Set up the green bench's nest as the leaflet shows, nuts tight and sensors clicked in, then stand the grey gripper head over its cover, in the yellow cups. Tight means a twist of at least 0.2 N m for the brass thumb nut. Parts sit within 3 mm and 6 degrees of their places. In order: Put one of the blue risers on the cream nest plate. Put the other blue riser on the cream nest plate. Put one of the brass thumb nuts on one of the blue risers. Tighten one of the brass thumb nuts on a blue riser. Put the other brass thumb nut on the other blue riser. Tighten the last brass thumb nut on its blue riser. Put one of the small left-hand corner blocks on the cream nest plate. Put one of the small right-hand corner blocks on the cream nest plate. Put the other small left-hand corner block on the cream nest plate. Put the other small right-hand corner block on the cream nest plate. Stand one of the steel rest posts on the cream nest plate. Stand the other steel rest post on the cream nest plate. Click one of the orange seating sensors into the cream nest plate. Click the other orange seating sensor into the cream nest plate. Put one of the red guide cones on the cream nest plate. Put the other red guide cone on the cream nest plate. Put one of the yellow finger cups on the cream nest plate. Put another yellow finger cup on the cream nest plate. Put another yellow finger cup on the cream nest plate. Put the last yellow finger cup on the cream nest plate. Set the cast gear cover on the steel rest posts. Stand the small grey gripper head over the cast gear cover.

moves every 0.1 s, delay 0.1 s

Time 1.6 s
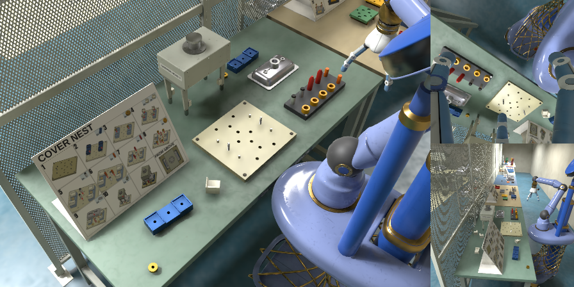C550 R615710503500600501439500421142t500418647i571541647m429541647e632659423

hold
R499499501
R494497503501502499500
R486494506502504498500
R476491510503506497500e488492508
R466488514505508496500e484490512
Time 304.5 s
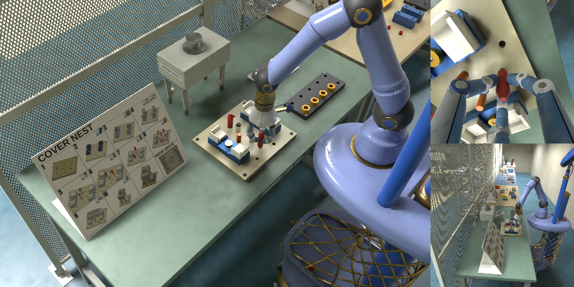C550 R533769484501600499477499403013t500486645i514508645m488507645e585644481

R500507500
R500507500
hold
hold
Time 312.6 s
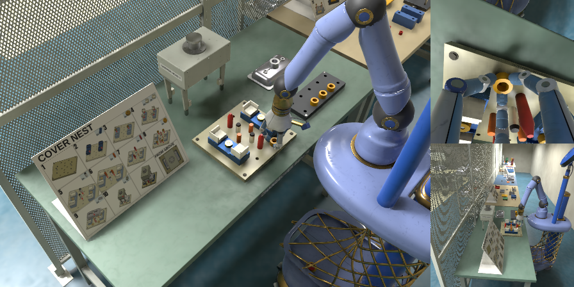C550 R546777488497600501420498440023t500481645i517510646m482510646e587643479

Rt500513493i482491490m520489488
Rt500505498i493497497m507496497
Rt500499500i501500500m499500500
Rt500499500i501501500m499500500
Rt500499500i501501500m499501500
Rt500498500i501501500m499501500
Rt500495500i504503500m496503500
Rt500493500i505503500m495503500
Rt500495501i504502501
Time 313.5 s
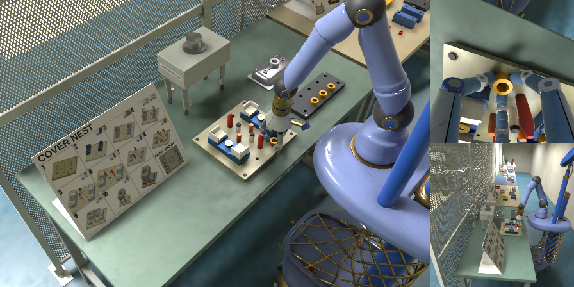C550 R546777488497600501420499440028t500478646i519511646m480511646e586643479

hold
R500498500
R500489500
R500479500500501500500
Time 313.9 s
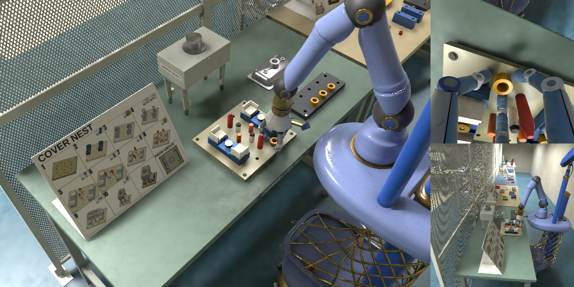C550 R546777488498600501420499440039t500472646i524514647m476514646e587643479

R502468502500503500500
R505462506500506500500
R515466518500511500500
R526475532499515499500
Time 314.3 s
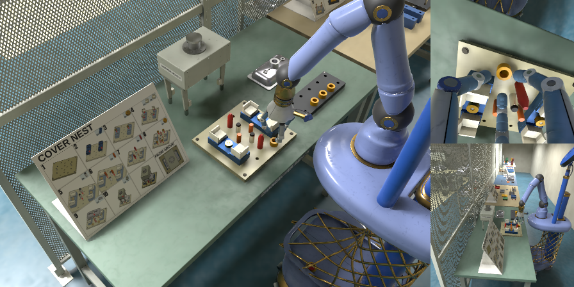C550 R546765489497600501417498444039t500472647i524514647m476514646e598638476

R535486543499519499500
R540495547499522499500
R541499548500524499500
R541500549500525499500
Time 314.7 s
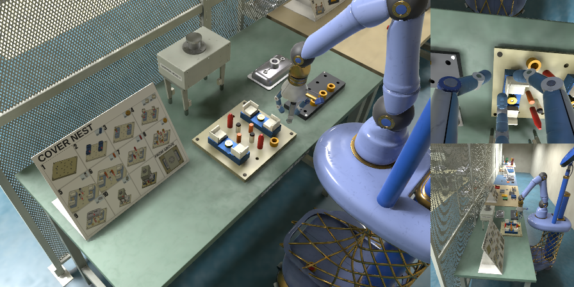C550 R560758505498600500406498467039t500472647i524514647m476514646e608635475

R541500550500525498500
R541502550500524498500
R540507548500522499500
R536514542500519499500
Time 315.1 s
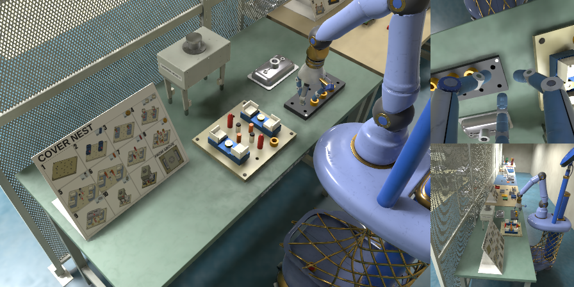C550 R577758525499600500400499502039t500472647i524514647m476514646e611636480

R524527528501514499500
R512537514501509498500
R504536505501505499500
R501529501
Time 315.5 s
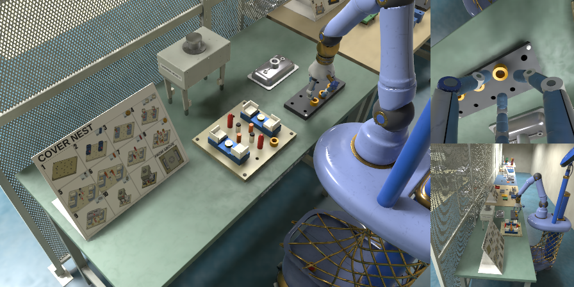C550 R587766537499600499402499522039t500472647i524514647m476514646e606640493

R500517499
hold
hold
hold
